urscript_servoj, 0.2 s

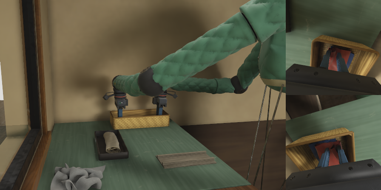R joints 28 38 -43 103 43 -92 4, 714 -240 50, 8 2 -100, -61 79 -4, 25. L joints 58 6 -71 58 55 -82 -93, 898 -100 50, 2 -3 -100, 62 -79 4, 22. Torso joints 824. Base. Camera 141 1219 467, 41 -89 -18, -91 -42 1
servoj([0.4804, 0.6600, -0.7587, 1.7896, 0.7502, -1.6101, 0.0682]) # right
rq_move(197) # right
servoj([1.0064, 0.1008, -1.2439, 1.0184, 0.9587, -1.4313, -1.6245]) # left
rq_move(205) # left
set_torso([0.824])
set_base([0.000, 0.000, 0.0000])

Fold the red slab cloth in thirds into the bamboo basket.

servoj([0.4798, 0.6608, -0.7581, 1.7902, 0.7515, -1.6101, 0.0680]) # right
rq_move(185) # right
servoj([1.0068, 0.1002, -1.2442, 1.0178, 0.9589, -1.4323, -1.6244]) # left
rq_move(195) # left
set_base([0.000, 0.000, -0.0003])
